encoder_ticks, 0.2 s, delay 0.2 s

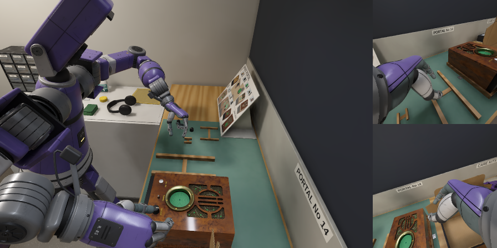R joints 141 103 -102 115 93 -60 60, 420 -390 1254, 35 62 -71, 87 -50 -1, 17, tips 15 24 125, 15 69 126, 6 44 74, -10 40 66. L joints 93 72 -95 132 51 -35 73, 404 114 1058, -1 -48 -87, -97 22 -11, 25, tips 15 -19 125, 15 -75 126, 6 -43 74, -10 -40 66. Torso joints 513. Base. Camera 483 -620 1641, -5 81 -58, 100 7 2
3654,3218,884,3361,3105,1365,2730,17,15,24,125,15,69,126,6,44,74,-10,40,66,3107,2865,965,3554,2625,1648,2874,25,15,-19,125,15,-75,126,6,-43,74,-10,-40,66,513,0,0,2048

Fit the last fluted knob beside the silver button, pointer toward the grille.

3654,3218,883,3361,3104,1365,2730,17,15,24,125,15,69,126,6,44,74,-10,40,66,3010,3023,994,3554,2474,1686,3065,25,15,-19,124,15,-75,126,6,-43,74,-10,-40,66,513,0,0,2048
